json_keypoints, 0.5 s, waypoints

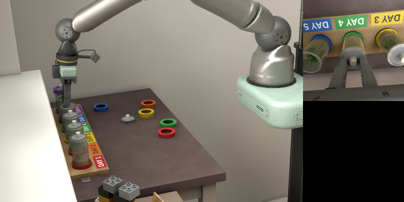R 726 -67 117, 14 0 -99, 0 100 0, 22. Camera 842 1422 659, -24 -90 -36, -96 28 -5
{"arm": {"points": [709.7, -67.4, 236.3, 725.9, -88.3, 117.4, 725.9, -46.3, 117.5]}}

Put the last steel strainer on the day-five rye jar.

{"arm": {"points": [653.1, -78.4, 247.8, 665.0, -101.1, 128.3, 665.0, -55.1, 128.4]}}
